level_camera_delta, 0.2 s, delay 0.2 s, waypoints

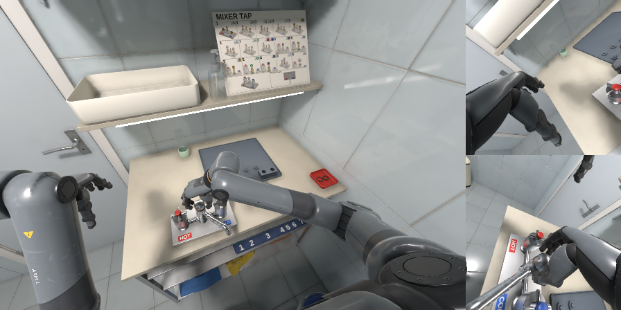R -121 544 323, 1 100 1, -100 1 10, 46, tips 17 16 123, 26 78 124, 6 78 124, -13 40 66. L -368 409 249, 0 100 0, 26 0 -96, 96, tips 17 13 122, 29 -106 123, 6 -107 125, -18 -107 121. Base. Camera 681, 0 68 73, 100 0 0

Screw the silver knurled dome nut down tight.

R501498502499398500501t501499500i500501500m500501500r500501499 L499501500500500500500 B500500500
